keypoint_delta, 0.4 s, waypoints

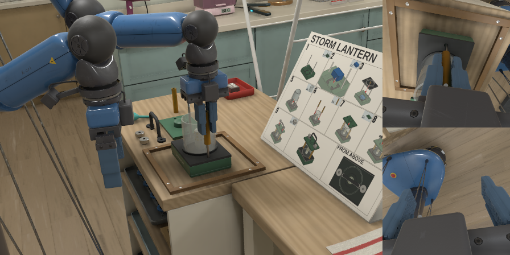R -165 379 720, 1 100 0, 10 0 -99, 94. L 2 425 963, 0 100 0, -94 0 -34, 14. Base. Camera 539, -3 40 92, 100 8 0

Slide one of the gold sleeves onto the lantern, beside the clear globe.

R500500500 L500533500514501505487501495 B500500500
